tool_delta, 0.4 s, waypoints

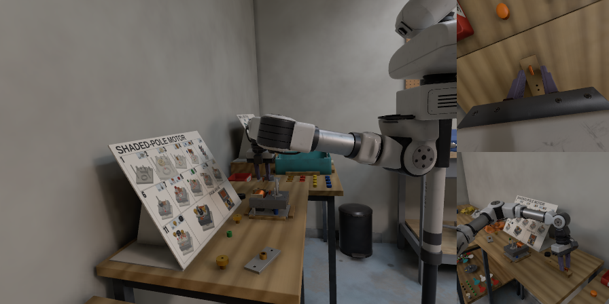R 130 261 1080, 8 98 20, 91 0 -41, 32. Base. Camera 304, -1 13 99, 100 7 0

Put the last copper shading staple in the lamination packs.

R500500500500500500468 B500500500
